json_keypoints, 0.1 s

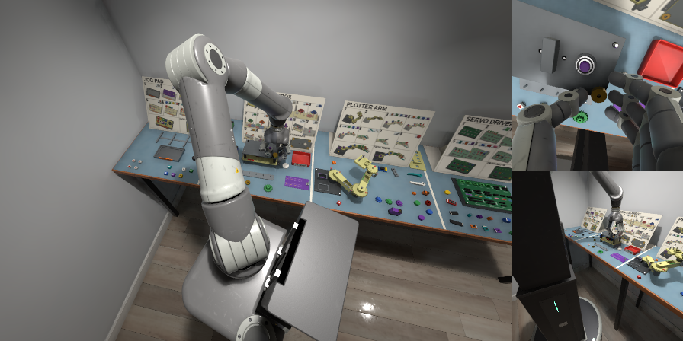R 156 -505 116, -3 -2 -100, -88 -48 3, 30, tips 0 -27 176, 30 24 178, 0 26 178, -30 24 178. Base. Head -64 56. Camera -29 92 874, 25 -50 -83, -90 -44 0
{"arm": {"points": [159.2, -502.5, 236.3, 177.9, -492.5, 115.6, 134.0, -516.5, 117.1], "thumb": [0.0, -27.1, 175.6], "index": [30.3, 24.1, 177.7], "middle": [0.0, 26.3, 178.4], "ring": [-30.3, 23.8, 177.6]}, "base": [0.0, 0.0, 0.000], "head": [-1.118, 0.976]}

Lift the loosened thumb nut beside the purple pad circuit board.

{"arm": {"points": [158.7, -503.8, 236.1, 179.0, -497.8, 115.4, 131.2, -512.2, 117.0], "thumb": [0.0, -26.9, 175.5], "index": [30.3, 24.9, 177.9], "middle": [0.0, 25.8, 178.2], "ring": [-30.3, 25.3, 177.6]}, "base": [0.1, -0.1, 0.000]}
